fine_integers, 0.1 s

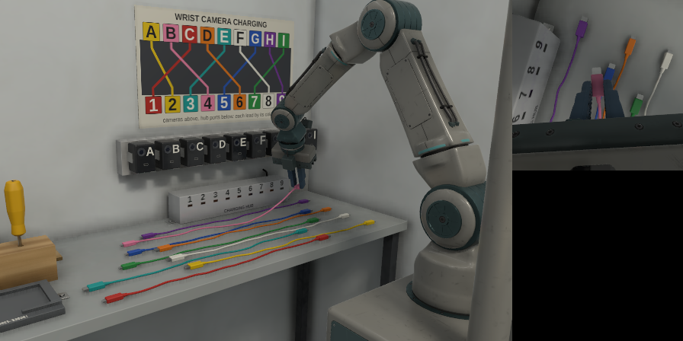R 592 -89 92, 21 -38 -90, -91 -42 -3, 15. Camera -347 766 401, 78 -59 -21, -60 -80 2
59213,-8885,9239,24111,-15558,5814,1470

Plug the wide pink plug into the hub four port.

56987,-6720,11628,25590,-13623,5968,28
